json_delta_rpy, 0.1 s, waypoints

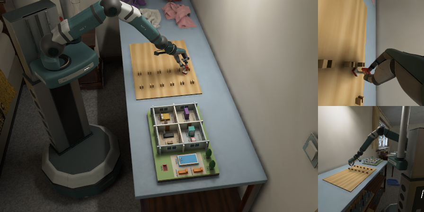R 376 627 68, 51 8 -85, -16 99 0, 3, tips 15 33 124, 16 60 125, 6 43 74. Base. Camera 1306 -474 1214, -50 48 -72, 69 73 0

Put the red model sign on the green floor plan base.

{"arm": {"position": {"x": -0.1, "y": 0.1, "z": 0.0}, "rotation": {"roll": -0.3, "pitch": 0.4, "yaw": -0.1}, "grip": 0.04, "thumb": {"thumb_x": 0.1, "thumb_y": -0.2, "thumb_z": 0.1}, "index": {"index_x": -0.1, "index_y": 0.4, "index_z": 0.1}, "middle": {"middle_x": -0.8, "middle_y": -0.1, "middle_z": -0.2}}}
